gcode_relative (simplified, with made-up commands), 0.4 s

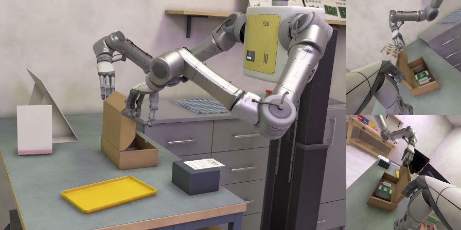R 640 -282 206, -1 14 -99, 20 97 14, 70, tips 12 8 134, 24 94 136, 6 94 135, -11 94 132. L 621 107 206, 1 -14 -99, -29 95 -14, 69, tips 12 -8 134, 25 -93 135, 7 -93 135, -11 -94 132. Base. Camera 1051 1382 522, -38 -90 -22, -93 37 6

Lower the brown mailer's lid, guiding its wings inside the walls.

T1 G91 G1 X36.0 Y13.4 Z-4.9 A1.4 B3.4 C-13.7 S70.3
T2 G91 G1 X37.2 Y-9.8 Z-4.4 A-0.9 B3.6 C13.4 S69.8
